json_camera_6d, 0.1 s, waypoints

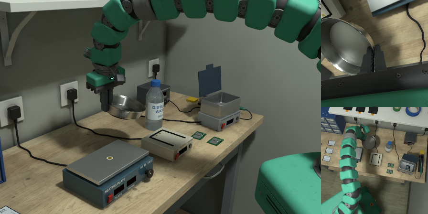R -166 -1 1037, -8 85 52, -69 33 -65, 5. Camera 1402, 5 -93 -36
{"arm": {"position": [-0.166, -0.001, 1.037], "rotation": [0.723, 0.407, -0.558, -0.686, 0.335, -0.646], "gripper": 0.005}}

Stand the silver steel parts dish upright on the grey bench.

{"arm": {"position": [-0.193, 0.013, 1.042], "rotation": [0.802, 0.347, -0.486, -0.597, 0.459, -0.658], "gripper": 0.000}}
